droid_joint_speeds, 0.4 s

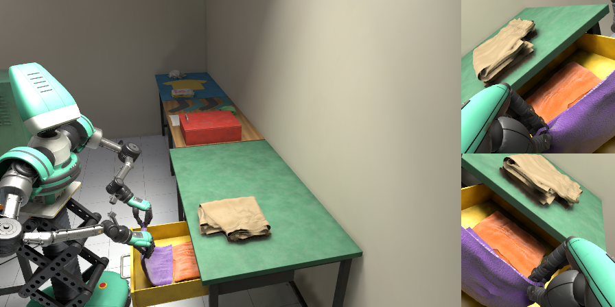R joints 57 73 -75 115 60 -31 25, 473 -211 835, 3 16 -99, 89 45 10, 0, tips 16 38 124, 21 52 126, 7 52 126, -13 47 122, -28 49 109. L joints 59 28 -87 118 11 -87 94, 422 -29 833, 12 -12 -99, -99 -7 -11, 0, tips 18 -35 125, 20 -51 126, 5 -48 126, -12 -46 122, -28 -49 109. Torso joints 259. Base. Camera 874 -1351 1841, -4 90 -43, 100 5 1

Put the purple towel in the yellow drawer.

[-0.04, -0.09, -0.06, -0.08, 0.04, -0.22, -0.04, 1.00, 0.000, 0.000, 0.000, 0.000, 0.000, 0.000, 0.000, 0.000, 0.000, 0.000, 0.000, 0.000, 0.000, 0.000, 0.000, -0.13, -0.04, 0.04, -0.13, 0.20, 0.09, -0.03, 1.00, 0.000, 0.000, 0.000, 0.000, 0.000, 0.000, 0.000, 0.000, 0.000, 0.000, 0.000, 0.000, 0.000, 0.000, 0.000, 0.000, 0.000, 0.000, 0.000]
